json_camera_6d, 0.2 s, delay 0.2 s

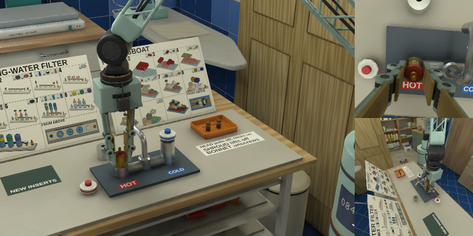R -171 109 1555, -1 90 44, 91 -18 38, 33. Camera 886, 1 -90 -44
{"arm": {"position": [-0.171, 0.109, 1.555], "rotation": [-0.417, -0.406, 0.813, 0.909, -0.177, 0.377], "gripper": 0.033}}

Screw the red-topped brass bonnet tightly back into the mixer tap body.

{"arm": {"position": [-0.172, 0.109, 1.555], "rotation": [0.237, -0.430, 0.871, 0.972, 0.113, -0.208], "gripper": 0.000}}
